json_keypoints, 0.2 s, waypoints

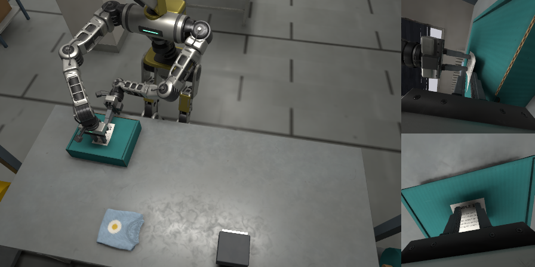R 561 -97 87, 1 0 -100, 13 -99 0, 33. L 471 -109 96, 97 12 -20, -20 -3 -98, 12. Base. Camera 1050 564 1207, -51 -18 -84, -33 94 0
{"right": {"points": [560.4, -97.4, 207.0, 558.0, -71.1, 87.0, 564.7, -123.5, 87.0]}, "left": {"points": [354.5, -124.0, 120.6, 467.8, -109.6, 80.5, 474.3, -108.7, 112.1]}, "base": [0.0, 0.0, 0.000]}

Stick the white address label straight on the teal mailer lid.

{"right": {"points": [561.1, -97.4, 200.1, 557.9, -71.1, 80.2, 564.6, -123.5, 80.1]}, "left": {"points": [351.4, -124.3, 120.8, 464.7, -110.0, 80.5, 471.2, -109.1, 112.1]}, "base": [0.1, 0.0, 0.000]}
